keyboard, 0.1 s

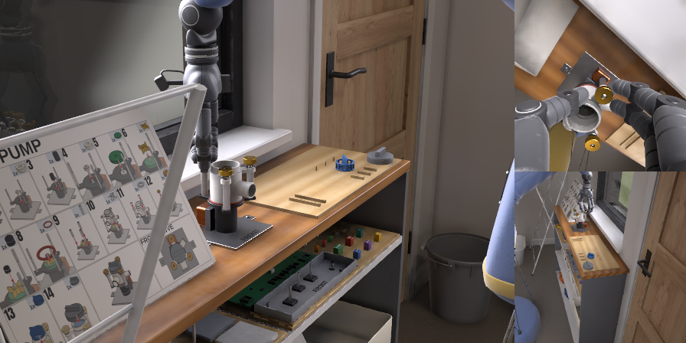R -99 423 1363, 0 100 0, -6 0 100, 30, tips 0 -27 177, 15 26 178, -15 25 178. Camera 1427, 0 32 95, 100 0 0

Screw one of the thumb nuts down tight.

> x2 thumb 0 3 0 index 0 -3 0 middle 0 -2 0
